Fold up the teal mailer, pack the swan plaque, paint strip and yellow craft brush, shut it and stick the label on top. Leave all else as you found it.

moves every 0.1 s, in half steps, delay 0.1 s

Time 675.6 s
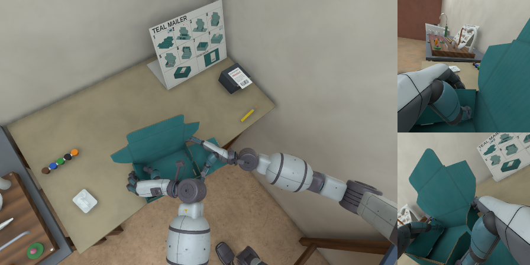C564 R528724319419538456451495587119t519463636i529655635m506646644e690687277 L479721305460569561586506550027t522464652i530418654m506417654e526703173

L503520502492504514500t500492498i500515496m500507498
Rt502503502 L503520502492504514500t499501500i499508498m500502500
L502518501492504514500t498506502i499505499m500500501
L503512502495504509500t498508502i500503499m500498501
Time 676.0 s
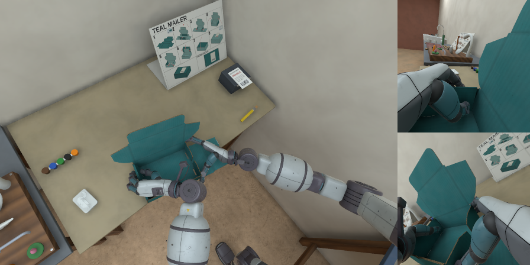C564 R528724319419538456451495587119t520463636i529655635m506646644e690687277 L478724305454568558586518547015t523457650i530422654m506422653e524702173

L502508501t498508502i500502500m500498501
Lt499506501i500502500m500498501
Lt499504501i500502500
Lt500503500m500499500
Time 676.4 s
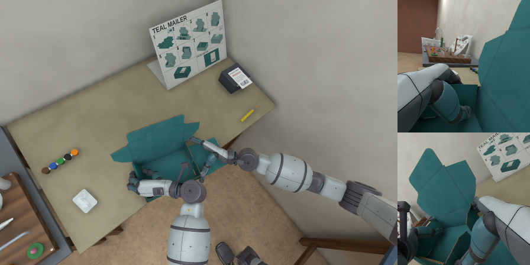C564 R528724319418538456451495587119t520463636i529655635m506646644e690688277 L478725305453567558586521546027t521467653i530419655m506420654e524702172

R499502502 Lt500502500i500502499m500499500
R499502504500498500500 L503500500499498502500m500499500
R499502507500496500500t501502501 L505500497499494502500e501500508
R498502512500492500500t500502502m500498501 L508500496500490500500
